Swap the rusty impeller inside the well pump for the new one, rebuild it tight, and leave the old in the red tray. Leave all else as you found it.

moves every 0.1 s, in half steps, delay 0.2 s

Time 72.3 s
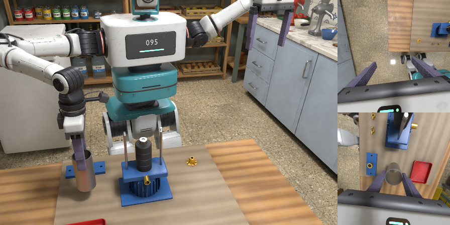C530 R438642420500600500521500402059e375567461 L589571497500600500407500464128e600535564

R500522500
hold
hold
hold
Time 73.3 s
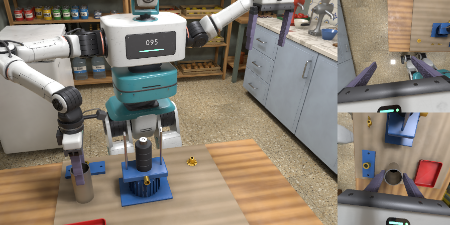C530 R436653420500600500521500402070e375571461 L589571497500600500407500464128e600535564

R500480500
R500444500
R510418503500504500472e500470504
R524412505500514500500e513464497
R540424509500524500500e526466488
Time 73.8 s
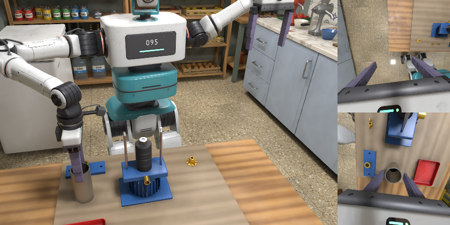C530 R435647420500600500521500402070e374570462 L589571497500600500407500464128e600535564

R551442510500532500500
R563448512500536500500
R577442516500536500500
R585436518500536500500
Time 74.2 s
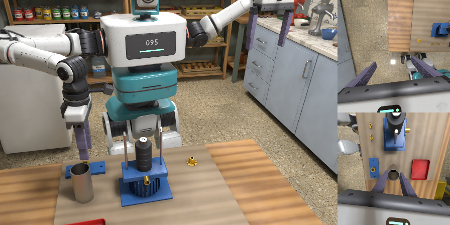C530 R444631422500600500505500400042e379562460 L589571497500600500407500464128e600535564

R585436518500536500500
R579442517500536500500e567456487
R569450515501536498500e559458494
R567472514501534498500
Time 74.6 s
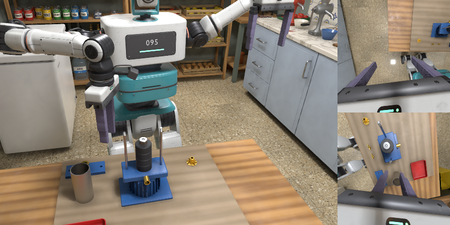C530 R461617425500600500477500403042e392554455 L589571497500600500407500464128e600535564

R577504516500532500500 L500500500
R571536514500530500500
R551564510500530500500
R527572505499522497500
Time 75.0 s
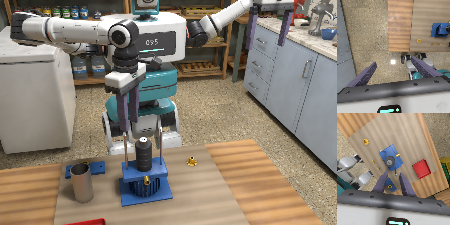C530 R477611428500600500453500412042e407547452 L589571497500600500407500464128e600535564

R508562502499510497500
R502538501
hold
hold
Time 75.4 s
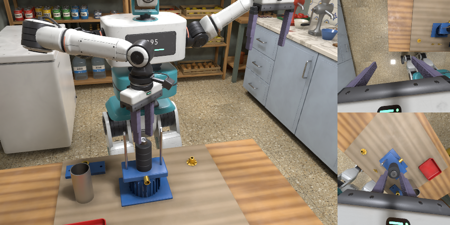C530 R485625430500600500439500421042e412552449 L589571497500600500407500464128e600535564

R498500499
R498500499500500500460
R500500500500500500460
R500500500500500500460
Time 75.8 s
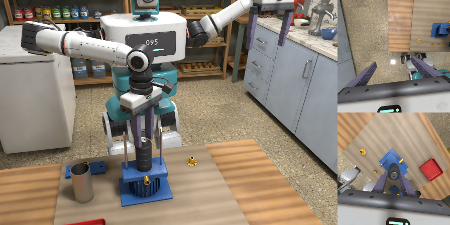C530 R485627430500600500439500421042e412553449 L589571497500600500407500464128e600535564

hold
R500500500500500500475
hold
hold
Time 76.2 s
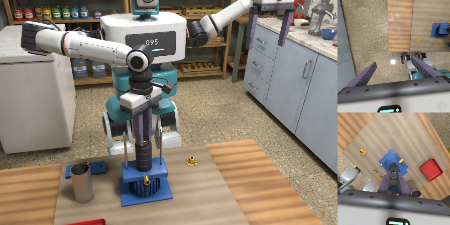C530 R485627430500600500439500421024e412553449 L589571497500600500407500464128e600535564

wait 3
R500500500500468500500
R500500500500434500500
R500500500500424500500e501506498
R500500500500424500500
R500500500500424500500
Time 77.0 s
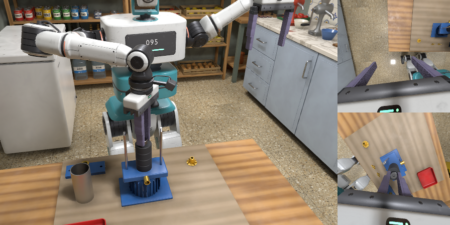C530 R485627430500600500467500406024e412554449 L589571497500600500407500464128e600535564

R500500500500428500510
R500500500500456500504
R502500501
R518500505500498500500
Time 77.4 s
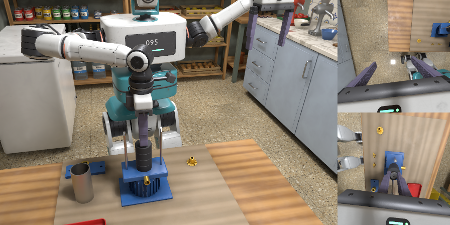C530 R485627430500600500519500402024e412556448 L589571497500600500407500464128e600535564

R532498507
R530500502
R513500493
R463500484
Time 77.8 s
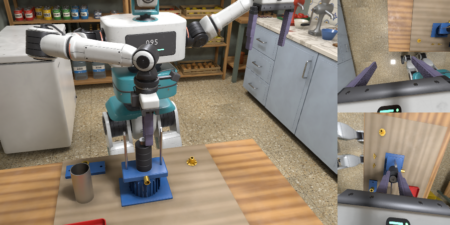C530 R489627431500600500522500402028e415556448 L589571497500600500407500464128e600535564

R423500479e430496510
R430500487e436496510
R476500508
R539500524
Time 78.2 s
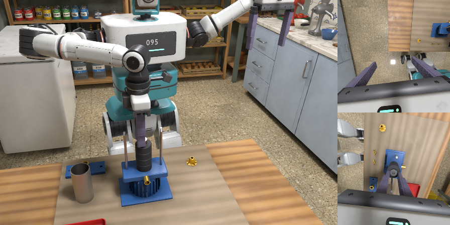C530 R480627428500600500522500402028e410556449 L589571497500600500407500464128e600535564

R580498523
R568498512
R521500493
R461500476
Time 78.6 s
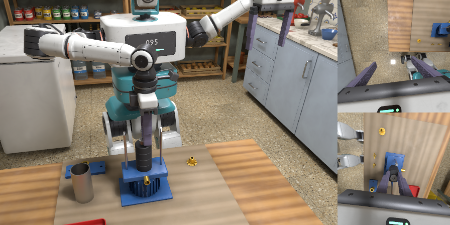C530 R489627431500600500522500402028e414556448 L589571497500600500407500464128e600535564

R421500475
R430500487
R476500508
R542500523e535488497
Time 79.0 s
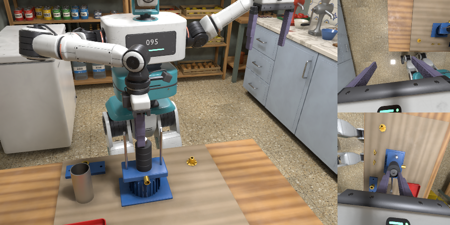C530 R480627428500600500521500402028e410557448 L589571497500600500407500464128e600535565

R582498524e577484494
R568498512e565494495
R522500491
R459500475
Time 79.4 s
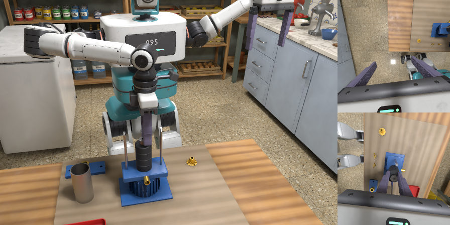C530 R489627431500600500522500402028e414555448 L589571497500600500407500464128e600535564

R418500476
R430500487
R479500507
R542500523
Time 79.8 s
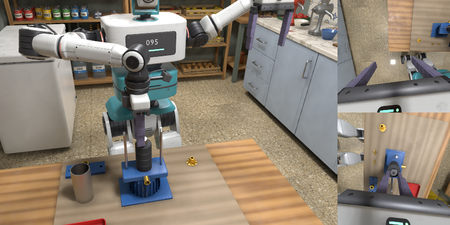C530 R480626428500600500521500402028e410556449 L589571497500600500407500464128e600535564

R581498525
R568500512
R522500491
R459500475
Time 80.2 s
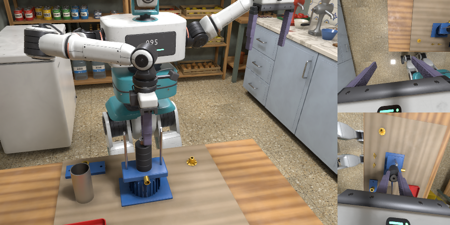C530 R489626432500600500522500402028e414556448 L589571497500600500407500464128e600535564

R420500477e427502508
R430500487e436496510
R478500509
R541500525
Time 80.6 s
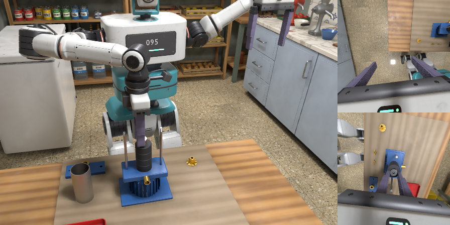C530 R480626428500600500521500402028e410556449 L589571497500600500407500464128e600535564

R582500524
R568500512
R522500491
R459498475
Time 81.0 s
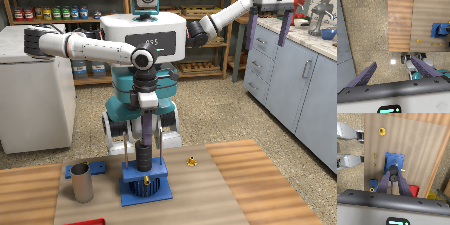C530 R489626431500600500522500402028e414555448 L589571497500600500407500464128e600535564

R420500477
R430500487
R478500509
R542500523e535488497
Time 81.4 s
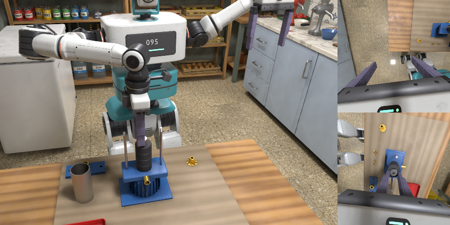C530 R480626428500600500521500402028e410556448 L589571497500600500407500464128e600535565

R582498524e575486493
R568500512
R521500493
R459498475
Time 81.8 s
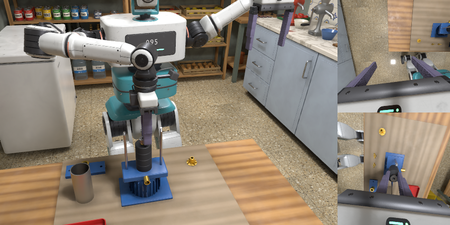C530 R489626431500600500522500402028e414555448 L589571497500600500407500464128e600535564

R421500475
R433500486
R479500505
R540500523
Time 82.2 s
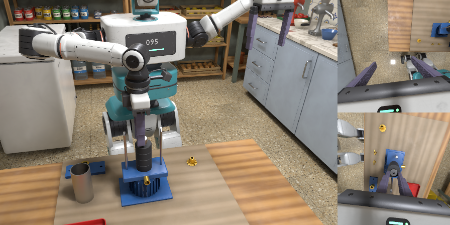C530 R480626428500600500521500402028e410556449 L589571497500600500407500464128e600535565

R578498524
R563500512
R518500491
R460500477
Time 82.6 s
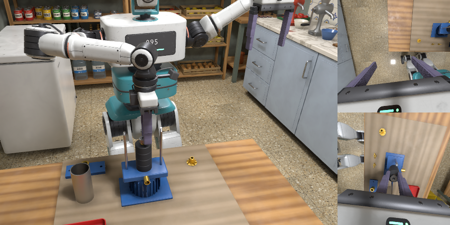C530 R489626431500600500522500402028e414556448 L589571497500600500407500464128e600535564

R424500477e433498509
R440500490
R484500510
R538502522
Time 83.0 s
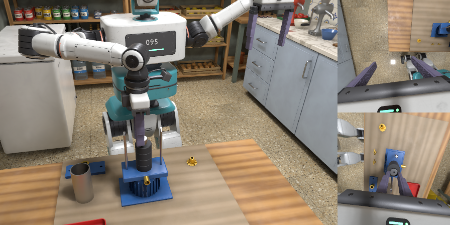C530 R480626428500600500521500402028e410556449 L589571497500600500407500464128e600535564

R575500520
R560500510
R518500491
R462500478
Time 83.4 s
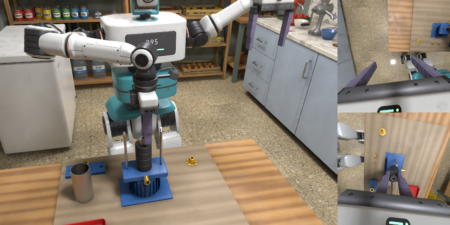C530 R489626431500600500522500402028e414555448 L589571497500600500407500464128e600535564

R428500479
R462500490
R514500507
R528500512
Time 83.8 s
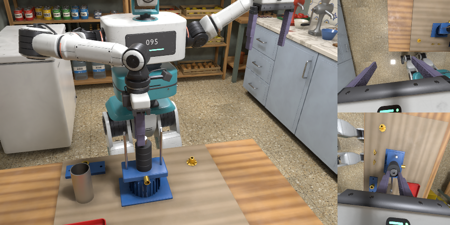C530 R481626428500600500521500402028e410556448 L589571497500600500407500464128e600535564

hold
hold
R498500499500500500472
hold
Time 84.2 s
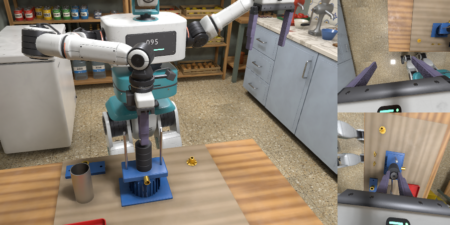C530 R485626430500600500522500402028e412556448 L589571497500600500407500464128e600535564

hold
hold
hold
hold
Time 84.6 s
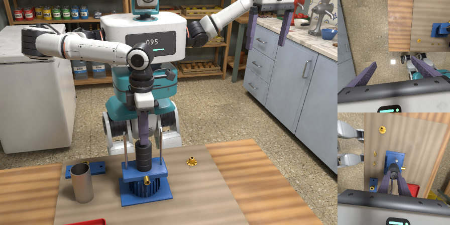C530 R485626430500600500522500402024e412556448 L589571497500600500407500464128e600535564

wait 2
R500496500500484500500
R500492500500468500500
R500492500500464500500
R500490500500468500500e499496502
R500482500500480500500e500488504
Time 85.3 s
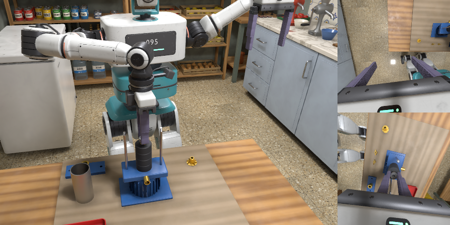C530 R485625430500600500533500406024e412556448 L589571497500600500407500464128e600535564

R496474503
R485460517500504500500
R470460532500508500500
R459500542500510500500
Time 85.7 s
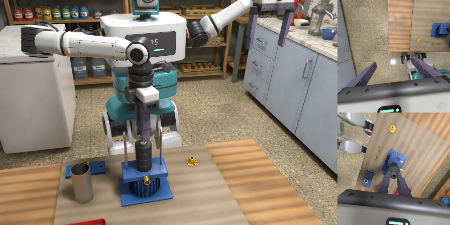C530 R484621430500600500548500412024e412554449 L589571497500600500407500464128e600535564

R455552545502512501500
R459580542502512501500
R461586541502510501500
R462586539500510500500e462530503
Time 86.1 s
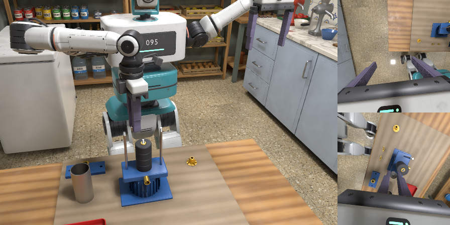C530 R476622438500600500541500409024e402554451 L589571497500600500407500464128e600535564

R462588539500510500500e469526504
R462588539500510500500e471534503
R463586537500510500500e474540503
R463584537500512500500e476538503
